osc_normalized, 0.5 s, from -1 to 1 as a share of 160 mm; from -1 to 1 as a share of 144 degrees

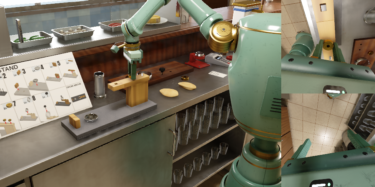R 335 -340 1183, 0 0 -100, 22 98 0, 110. L 21 608 1074, 0 1 -100, 87 50 0, 29. Base. Camera -1147 356 1557, 89 16 -43, 18 -98 1

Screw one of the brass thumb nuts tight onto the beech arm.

[0.000, 0.000, 0.000, 0.000, 0.000, 0.000, -1.00, -0.002, 0.004, 0.005, 0.000, 0.006, -0.424, 0.71, 0.000, 0.000, 0.000]
